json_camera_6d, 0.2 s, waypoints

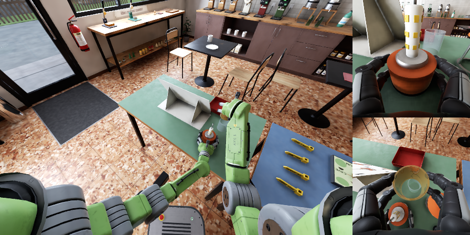R 309 -46 735, 26 -8 96, 93 27 -23, 58, tips 19 -37 146, 18 37 146, -18 38 146, -18 -38 146. L 220 132 857, 34 -56 75, 94 26 -22, 83, tips 18 51 147, 18 -49 147, -18 -49 147, -18 51 147. Base. Camera 771, 0 -65 -76
{"right": {"position": [0.309, -0.046, 0.735], "rotation": [0.241, -0.960, -0.141, 0.934, 0.269, -0.235], "gripper": 0.058, "thumb": [0.019, -0.037, 0.146], "index": [0.018, 0.037, 0.146], "middle": [-0.018, 0.038, 0.146], "ring": [-0.018, -0.038, 0.146]}, "left": {"position": [0.220, 0.132, 0.857], "rotation": [0.071, -0.784, -0.617, 0.939, 0.261, -0.223], "gripper": 0.083, "thumb": [0.018, 0.051, 0.147], "index": [0.018, -0.049, 0.147], "middle": [-0.018, -0.049, 0.147], "ring": [-0.018, 0.051, 0.147]}, "base": [0.000, 0.000, 0.000]}

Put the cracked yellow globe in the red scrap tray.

{"right": {"position": [0.342, -0.056, 0.781], "rotation": [0.239, -0.959, -0.148, 0.934, 0.269, -0.235], "gripper": 0.044, "thumb": [0.018, -0.024, 0.144], "index": [0.018, 0.015, 0.142], "middle": [-0.018, 0.018, 0.142], "ring": [-0.018, -0.018, 0.142]}, "left": {"position": [0.220, 0.133, 0.858], "rotation": [0.071, -0.782, -0.619, 0.939, 0.262, -0.224], "gripper": 0.068, "thumb": [0.019, 0.028, 0.145], "index": [0.017, -0.008, 0.139], "middle": [-0.019, -0.007, 0.139], "ring": [-0.019, 0.006, 0.140]}, "base": [0.000, 0.000, 0.000]}
